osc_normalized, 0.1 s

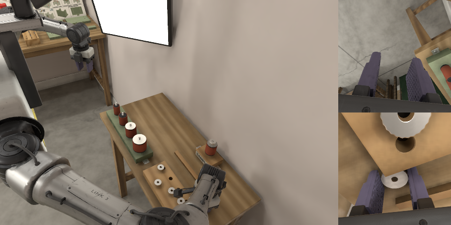R 498 -430 12, 0 0 -100, 25 97 0, 35. L 351 349 189, 0 0 -100, 70 -72 0, 39. Base. Camera 131 -699 842, 42 61 -67, 85 -53 6

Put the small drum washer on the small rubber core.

[0.002, 0.006, 0.087, 0.000, 0.000, 0.000, 0.43, 0.000, 0.000, 0.000, 0.000, 0.000, 0.000, 0.17, 0.000, 0.000, 0.000]
